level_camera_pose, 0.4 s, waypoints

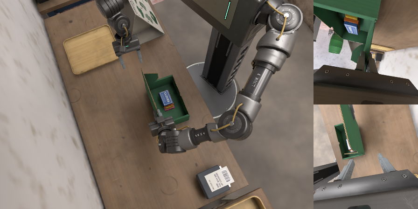R -177 1031 584, 13 91 -38, -95 1 -31, 69. L -71 1163 386, -27 50 83, -95 0 -31, 8. Base. Camera 1325, -6 94 35, 100 6 0
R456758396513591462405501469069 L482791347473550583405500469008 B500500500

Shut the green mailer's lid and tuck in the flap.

R455752375502600495405501469069 L482791346473550582405501469004
